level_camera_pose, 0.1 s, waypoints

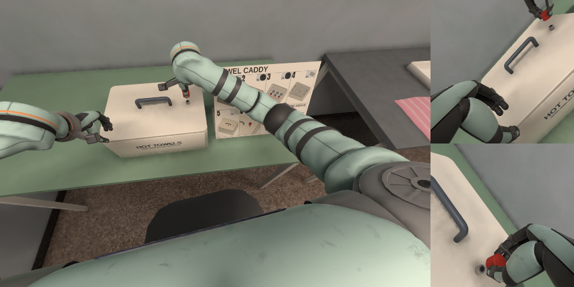R -104 413 433, 0 100 0, -31 0 95, 15, tips 13 24 104, 17 52 105, 3 52 105. L -320 397 239, 0 100 -1, 14 -1 -99, 29, tips 13 -19 104, 18 -60 105, 3 -60 105. Base. Camera 1404, 2 88 47, 100 -2 0
R474603358500600500469500595015t500500500i500500500m500500500 L420599310500600499514499401029t500500500i500500500m500500500 B500500500

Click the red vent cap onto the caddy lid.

R474605358500600500468500595000t501517495i500489497m501493497 L420599310500600499514499401028 B500501500
